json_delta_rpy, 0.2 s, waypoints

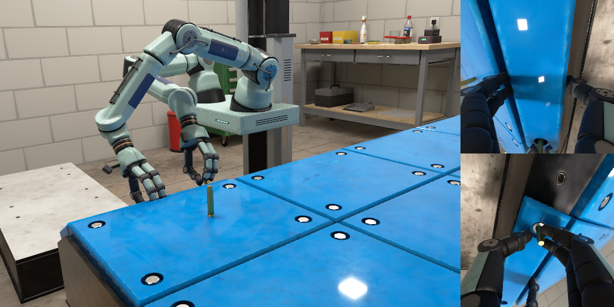R 465 413 41, 12 57 -81, -33 79 51, 15, tips 0 -21 177, 15 15 177, -15 19 178. L 665 433 13, -10 62 -78, -1 -79 -62, 103, tips 0 63 177, 15 -64 179, -15 -61 177. Camera 1139 1493 483, -56 -78 -28, -80 59 -3

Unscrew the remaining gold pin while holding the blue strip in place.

{"right": {"position": {"x": -1.1, "y": 3.3, "z": 1.1}, "rotation": {"roll": 0.0, "pitch": -0.2, "yaw": -0.1}, "grip": 0.19, "thumb": {"thumb_x": 0.0, "thumb_y": -0.6, "thumb_z": -0.1}, "index": {"index_x": 0.0, "index_y": 13.5, "index_z": 3.3}, "middle": {"middle_x": 0.0, "middle_y": 8.7, "middle_z": 1.7}}, "left": {"position": {"x": -0.7, "y": 4.2, "z": -0.2}, "rotation": {"roll": 0.0, "pitch": -0.1, "yaw": 0.1}, "grip": 0.58, "thumb": {"thumb_x": 0.0, "thumb_y": -11.2, "thumb_z": 0.6}, "index": {"index_x": 0.0, "index_y": 3.6, "index_z": -0.1}, "middle": {"middle_x": 0.0, "middle_y": 5.4, "middle_z": 0.8}}}
